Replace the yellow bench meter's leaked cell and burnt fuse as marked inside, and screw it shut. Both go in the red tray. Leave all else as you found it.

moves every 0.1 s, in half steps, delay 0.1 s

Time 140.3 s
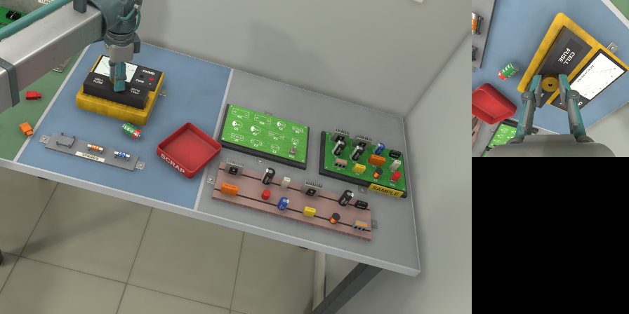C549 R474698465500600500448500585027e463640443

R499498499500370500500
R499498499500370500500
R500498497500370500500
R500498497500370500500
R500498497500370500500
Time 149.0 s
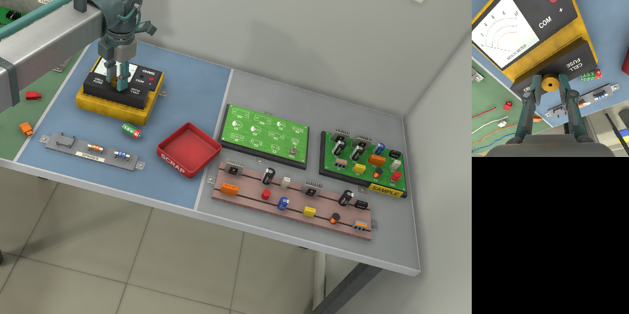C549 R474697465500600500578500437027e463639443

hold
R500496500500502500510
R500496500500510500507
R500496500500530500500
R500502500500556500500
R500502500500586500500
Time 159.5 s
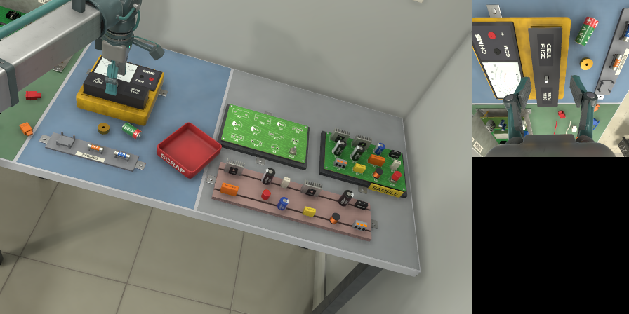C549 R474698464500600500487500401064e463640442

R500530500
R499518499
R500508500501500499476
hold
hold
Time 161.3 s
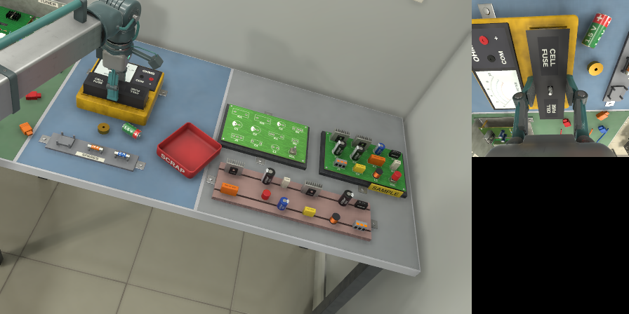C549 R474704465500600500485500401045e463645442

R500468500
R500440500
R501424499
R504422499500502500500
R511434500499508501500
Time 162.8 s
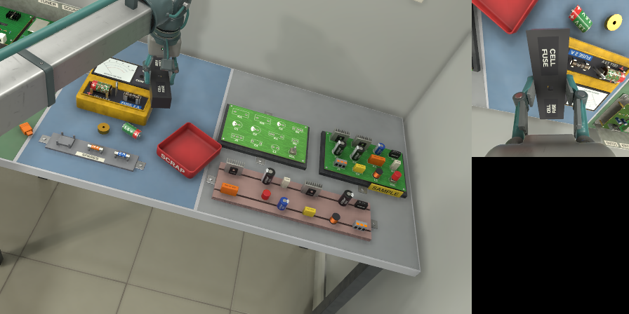C549 R501692468500600500400500490045e487634446

R573530509500614500500
R566532507500598500500
R548536505500568500500
R532542503500536500500
R515552502500514500500
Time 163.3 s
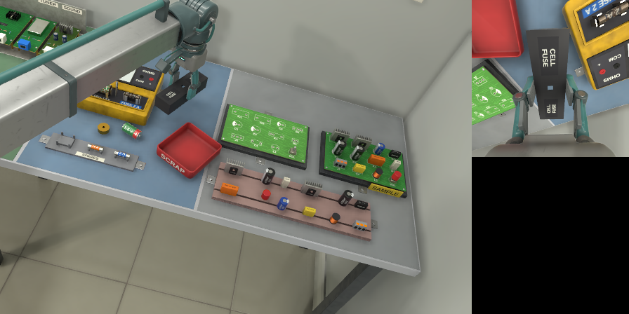C549 R515700470500600500419500559045e501641449

R506560500
R500558500
R499548499
R499532501
R499522501
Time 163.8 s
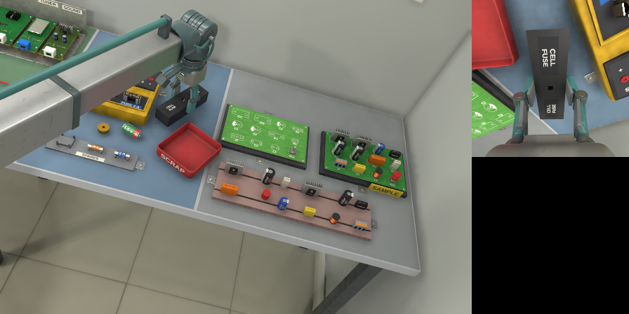C549 R517711470500600500422500562045e503651449

R499516501
R500510500
hold
hold
R500504500500500500517
hold
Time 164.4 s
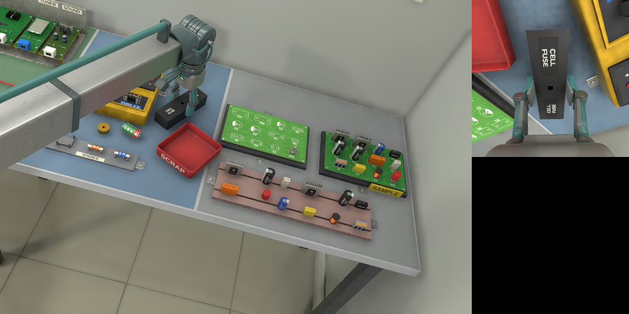C549 R516714470500600500422500562045e503654450

hold
hold
hold
hold
R500498500
hold
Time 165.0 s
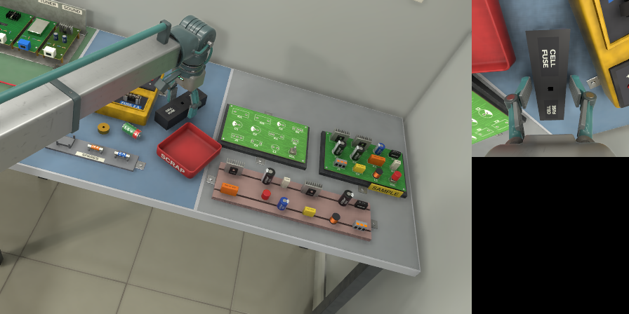C549 R516714470500600500422500562062e503655449

hold
R500484500
R500468500
R497442500500502500500
R487428498500508500500
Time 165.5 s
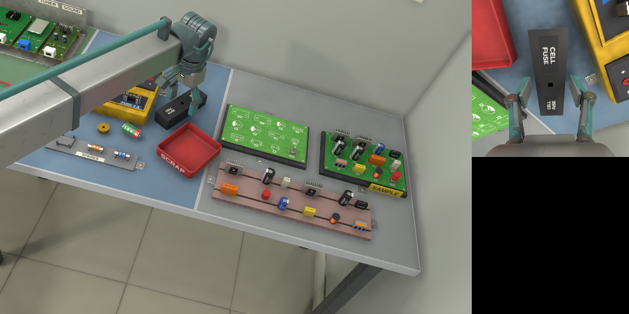C549 R516711470500600500422500562062e503652449

R460422498500528500500
R428426496500548500477
R398442493500566500500
R380456491500574500500
R369472490500578500500
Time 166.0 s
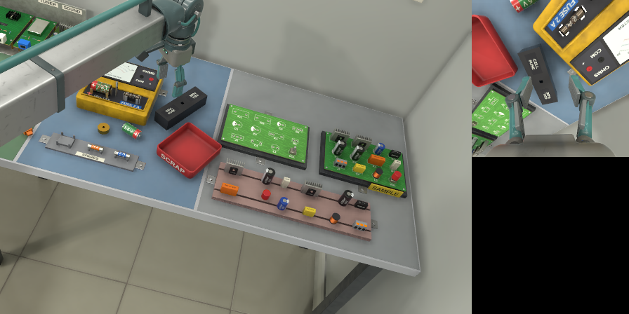C549 R503695469500600500443500582056e493639448

R366482490500578500500
R364492491500578500500
R369500493500576500500
R386512494500564500500
R410524493500548500500
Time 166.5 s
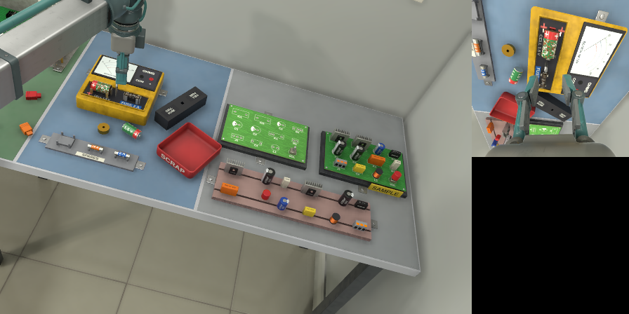C549 R474693467501600500498500600039e466635445

R444540495
R473552497500512503500
R492554500
R501546501
R501534501
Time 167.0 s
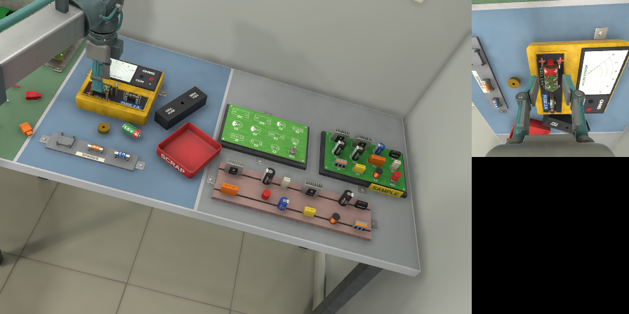C549 R464702466500600500515500599039e455642443

R500522500
R500512500
R500504500501500499461
hold
hold
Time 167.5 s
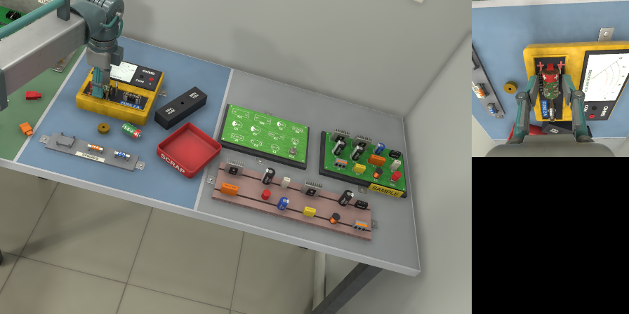C549 R465706466500600500515500599039e455647444

hold
hold
hold
hold
hold
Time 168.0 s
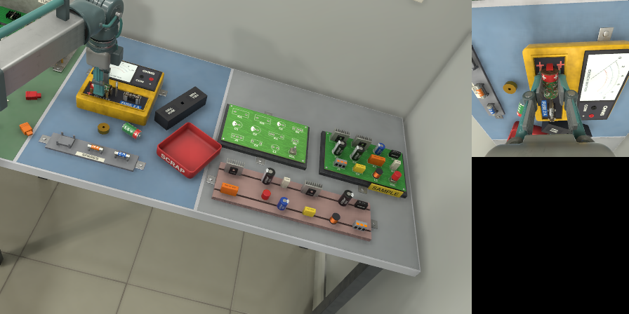C549 R465706467500600501515499599023e455647443

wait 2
R499492499
R499484499
R499472499
R500464500
R501452501
R504438499
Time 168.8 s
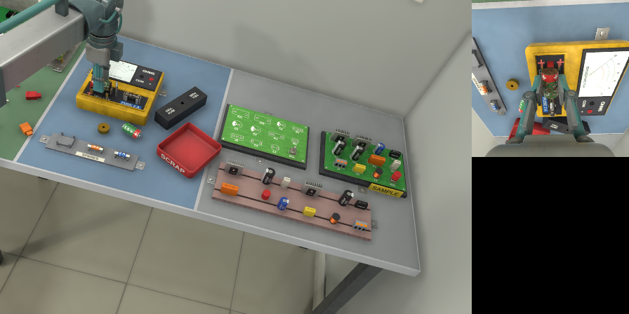C549 R464702466500600501515499599023e455643443

R519420491499502501500
R539414480499504501500
R570434463500508500500
R596464450500510500500
R613500443500512500500
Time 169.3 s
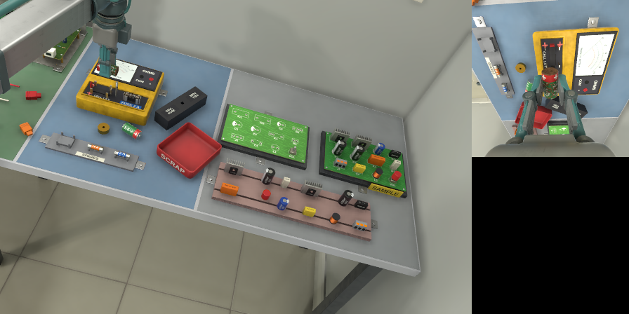C549 R470686464500600500517500599023e460629441

R616522443500510500500
R614540444499510499500
R611548444499510499500
R611554444499512499500
R609558444500512500500
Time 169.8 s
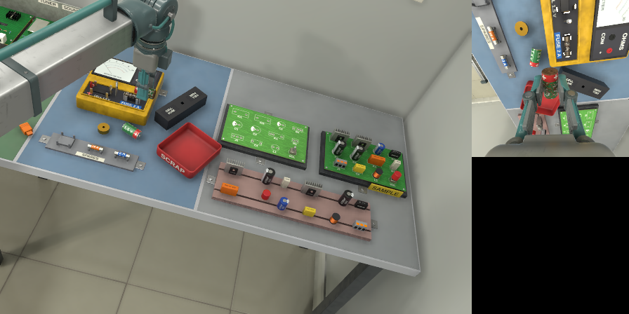C549 R495691451500600500525500597023e482633430

R606560446500510500500
R597560452500510500500
R577548462
R554534473
R529520484
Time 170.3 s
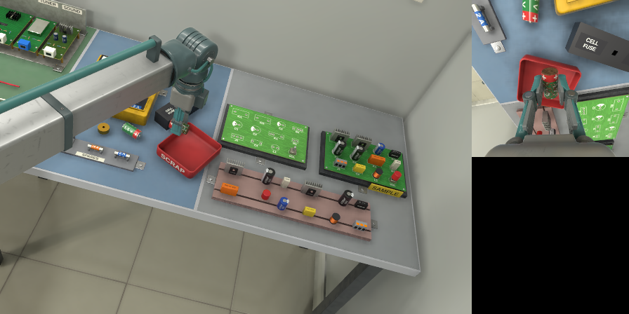C549 R517703440499600500533500595023e502644421

hold
hold
hold
R499508501
R499518501
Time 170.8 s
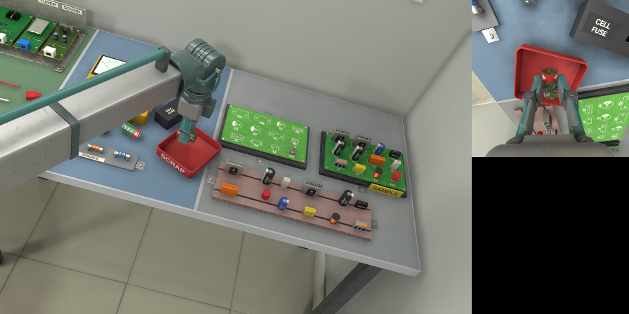C549 R521706438500600500533500594023e505647419

R499532501
R501536501501500499500
R500536500
R500530500
R500522500
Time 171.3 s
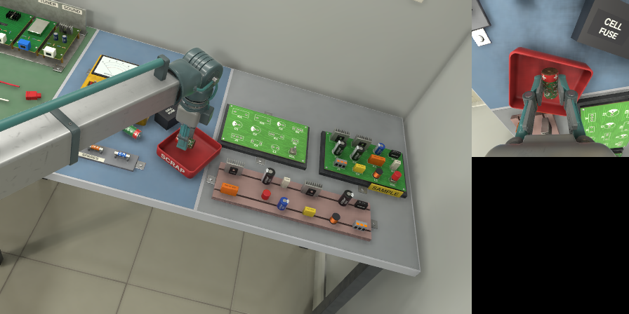C549 R521713438500600500533500594023e505652419

R500514500
R500508500
hold
hold
hold
R500500500500500500511
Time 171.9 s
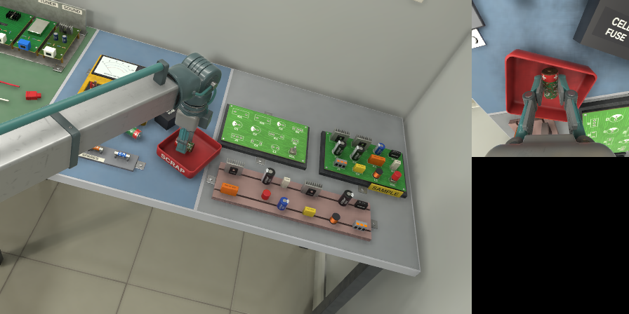C549 R521715438500600500533500594023e505655419

hold
hold
hold
hold
hold
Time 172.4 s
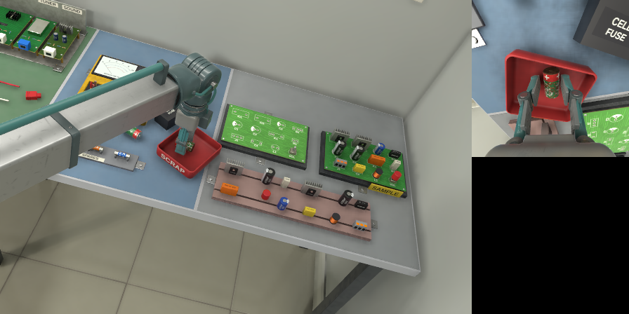C549 R521715438500600500533500594034e505655419

R500488500
R500472500500502500505
R500448500
R496432501
R474424505500504500500
R450428508499510501500
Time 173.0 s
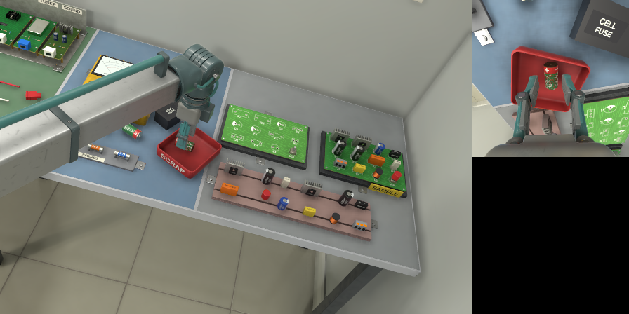C549 R521708438500600500534499594039e505648419

R420444514500514500500
R399468517500516500500
R389494518500516500500
R390512519500516500500
R407528517500514500500
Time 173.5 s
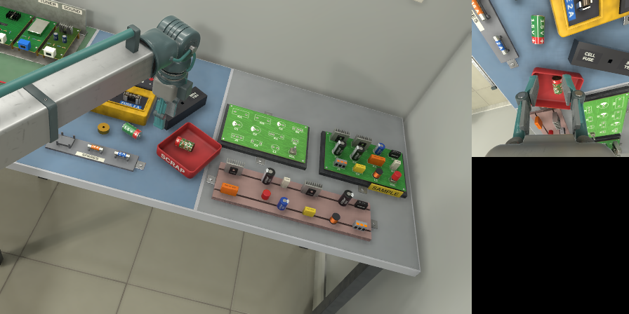C549 R504697441500600500542500591039e489639421

R429534514500512500500
R453538508
R470536506499506501500
R486532502
R494526503
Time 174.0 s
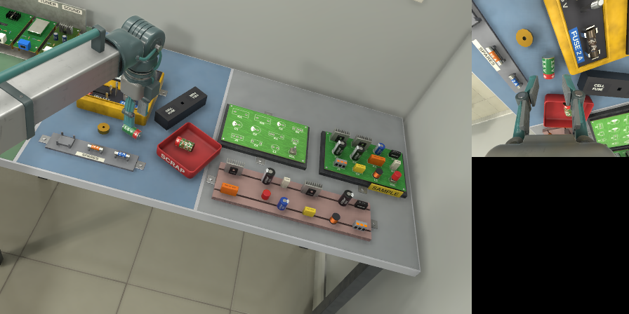C549 R489704444501600500550500587039e475645423

hold
R500508500
hold
hold
hold
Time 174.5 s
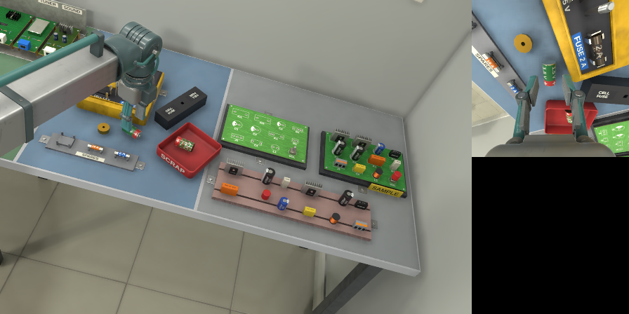C549 R488708444500600500550500586039e475648423

R499512496503500500497
R499524493
R499536493
R500538497500498500500
R500534500
R501526501
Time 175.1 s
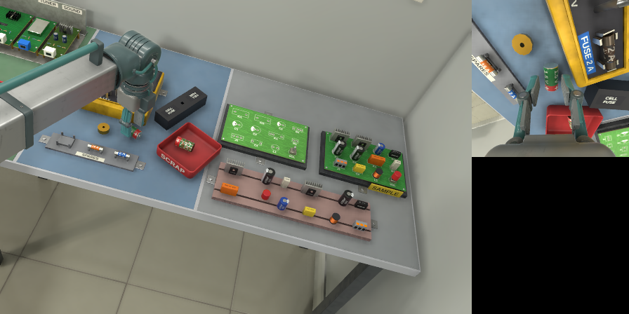C549 R488713443500600501550499586036e475653422

R500516500
hold
hold
R500500500500500500464
hold
hold
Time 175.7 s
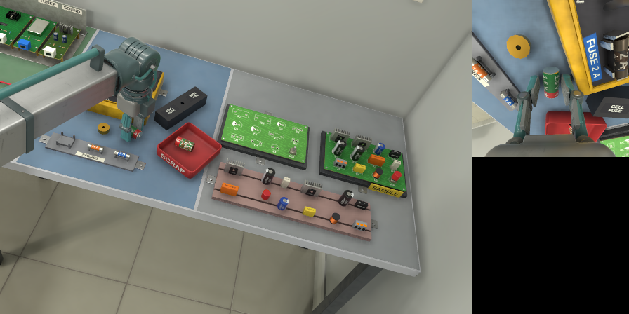C549 R488716443500600501550499587036e475656422

hold
hold
hold
hold
hold
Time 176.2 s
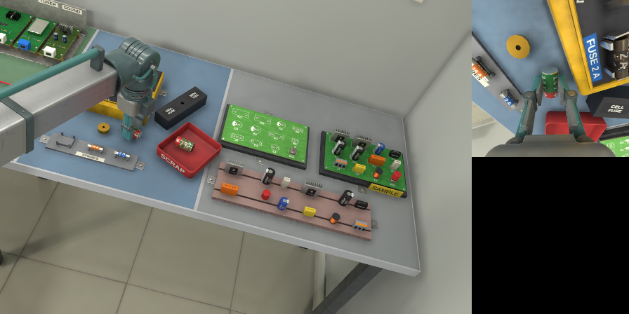C549 R488716443500600500550500587023e475656422

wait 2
R500484500
R500468500
R500442500
R499426499500496500500
R499422501500472500500
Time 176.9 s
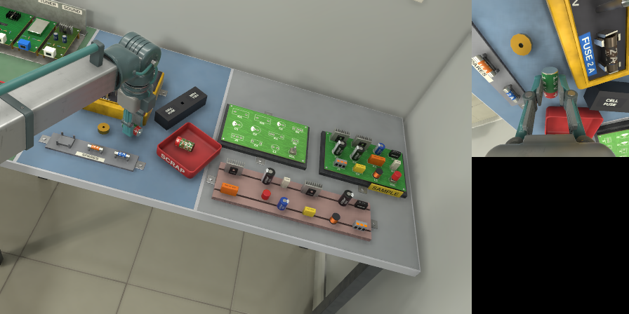C549 R488712443500600500550499587023e475652422

R496426504500442500500
R493434507500410500500
R488438511500392500500
R485440514499380499500
R482442519499376499500
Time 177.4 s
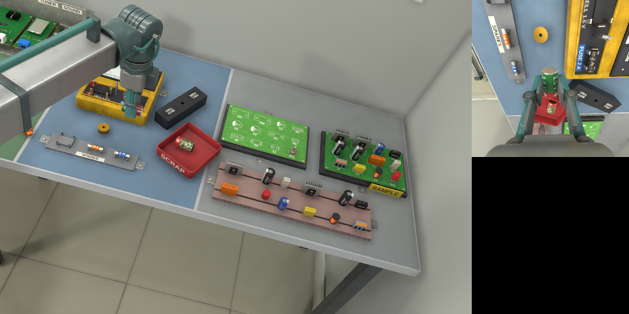C549 R487696444500600501506499600023e474638422

R478448523499376499500
R472452529500376500500
R467458533500376500500
R465464535500374500500
R460472539500374500500
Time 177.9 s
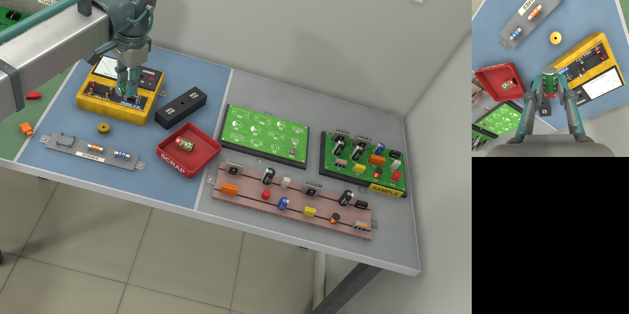C549 R482684449500600500423500564023e469628427

R457482542500376500500
R456492543500376500500
R457502542500376500500
R457512542500376500500
R460524539500376500500
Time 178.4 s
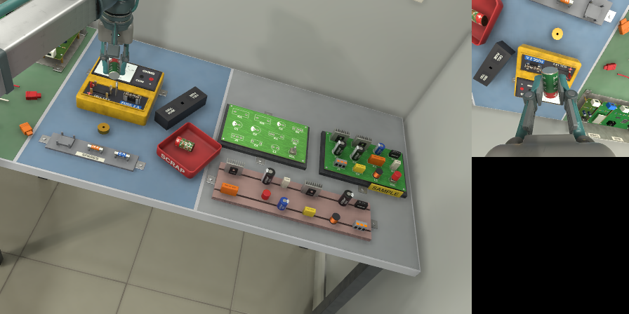C549 R472681458500600500403500475023e462624436

R466536534501376499500
R472546529501378499500
R481552520501392499500
R487556515500412500500
R493556507500444500500
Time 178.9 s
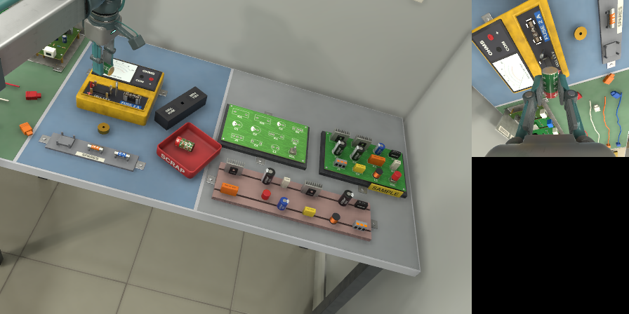C549 R465688465500600501461501408023e455631442

R497550503
R500540500
R500528500
R500516500
hold
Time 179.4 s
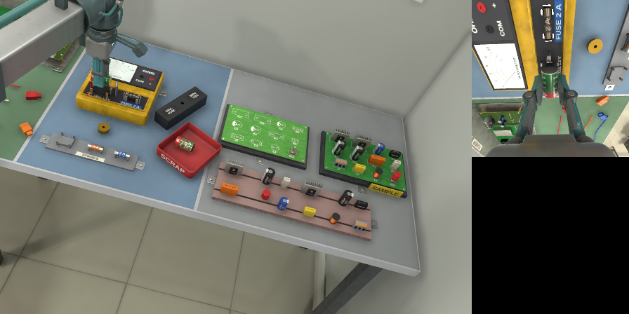C549 R464699466500600501485501401023e455641443

hold
hold
R500506500
R499514501
R499522501499498499500
R500526500
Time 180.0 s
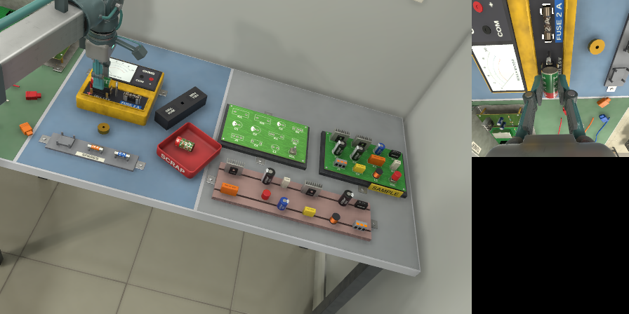C549 R464701466500600501485501401023e455642443

R500526500
R500526500
R500524500
R500526500
hold
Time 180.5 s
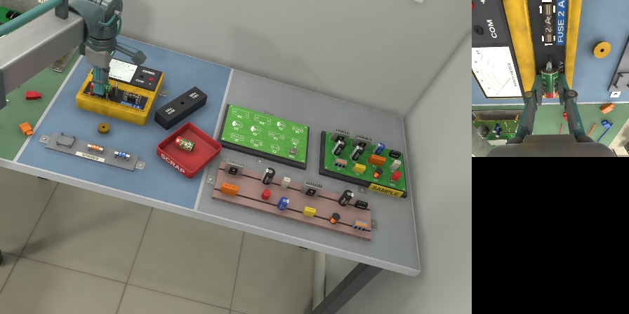C549 R464706467501600500486500401023e454647444

hold
R500508500
R500502500
R500498500
R500496500
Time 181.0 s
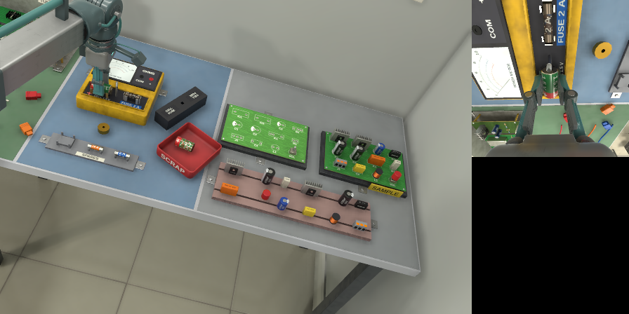C549 R464706467501600500486500401023e454647444

hold
hold
hold
R500496500501500501514
hold
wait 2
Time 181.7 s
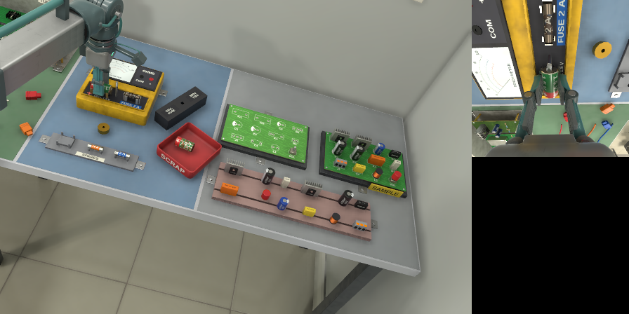C549 R464705467500600501486501401028e455647443

hold
hold
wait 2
R500486500
R500468500499500499500
R504444499497500494500
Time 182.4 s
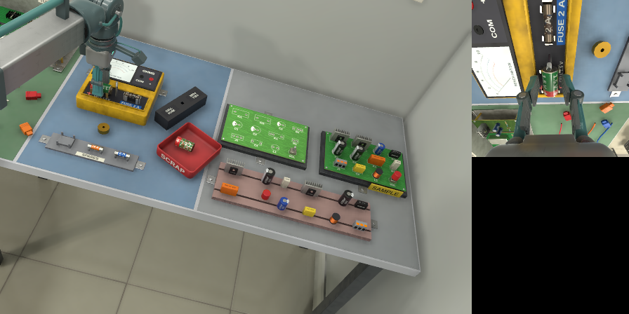C549 R464704467500600501486501401037e455646443

R514428498498500486500
R543420493496500469500
R573424490492500453486
R588460487491502446500
R588504487491500446500
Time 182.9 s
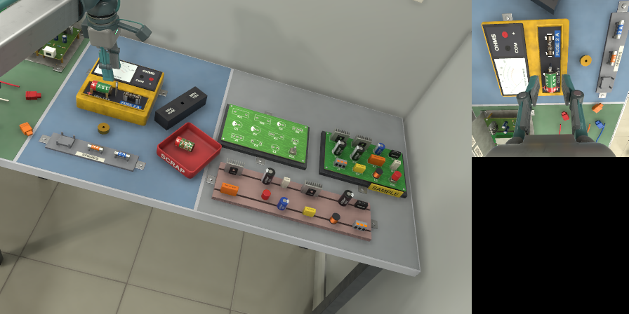C549 R473689465520598497486500401034e452634444

R567548490494500452500
R541568495495500459500
R517570498496500472500
R506560500
R501544499
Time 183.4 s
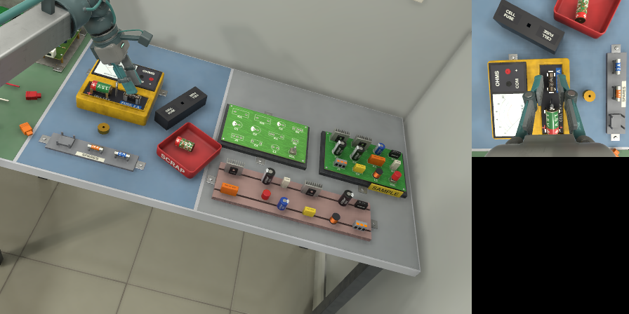C549 R484699464549587493485500401023e448646445

R501530499
R500518500
R500508500500500500477
hold
hold
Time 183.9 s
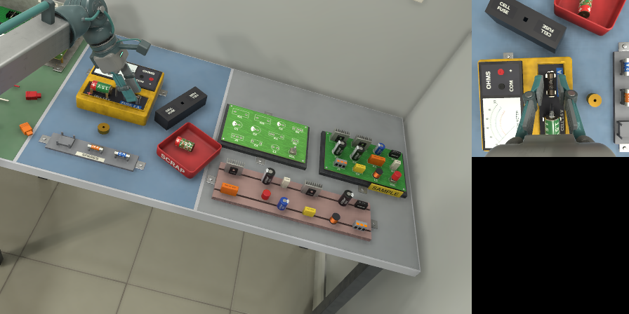C549 R484704464550586492485500401020e447652445

hold
hold
hold
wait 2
R500490500
R500482500
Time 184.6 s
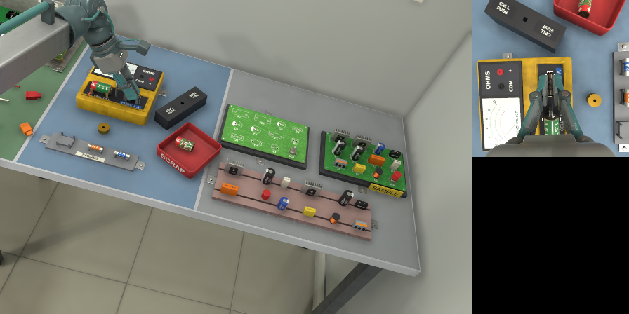C549 R484704464550586492485500401008e447652445

R500468500
R501456499
R513440488
R528444471
R556472451
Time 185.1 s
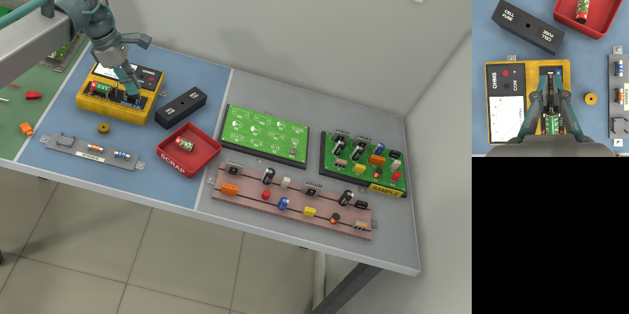C549 R484698463550586493485500401008e447647444

R576490435
R588508422
R593522418
R593532418
R590536417
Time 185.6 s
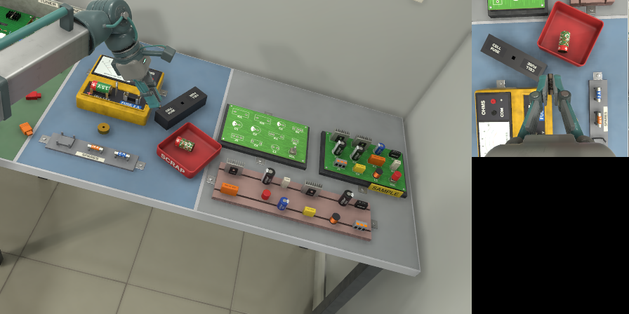C549 R500696449549587492485500401008e461645431

R587538420
R581540426
R566534442
R546524458
R524512478
